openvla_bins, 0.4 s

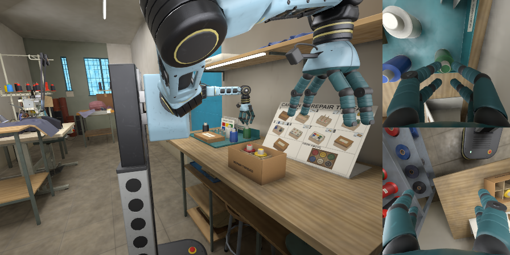R 273 -29 362, 4 98 20, -20 -19 96, 112, tips 19 -66 131, 19 66 131, -19 66 131, -19 -66 131. L 392 -38 1230, 15 96 25, 89 -24 40, 17, tips 19 16 131, 19 -16 131, -19 -16 131, -19 16 131. Base. Camera 354, -5 -98 -20

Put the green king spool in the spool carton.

128 128 128 128 128 128 255 128 128 128 128 128 128 128 128 128 128 128 128 129 130 129 128 128 128 38 128 128 128 128 128 128 128 128 128 128 128 128 128 128 128
